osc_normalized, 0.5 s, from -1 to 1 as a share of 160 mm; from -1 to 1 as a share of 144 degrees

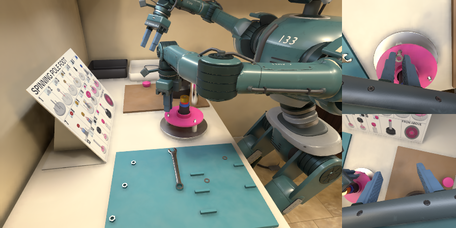R 474 -302 274, 46 21 -86, 43 -90 1, 66. L 420 -98 94, 0 0 -100, -51 -86 0, 14. Base. Camera 517 580 477, -14 -85 -52, -99 16 0

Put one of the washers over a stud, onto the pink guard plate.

[0.000, 0.000, 0.000, 0.000, 0.000, 0.000, -0.20, 0.009, -0.004, -0.140, 0.000, -0.003, 0.000, 1.00, 0.000, 0.000, 0.000]
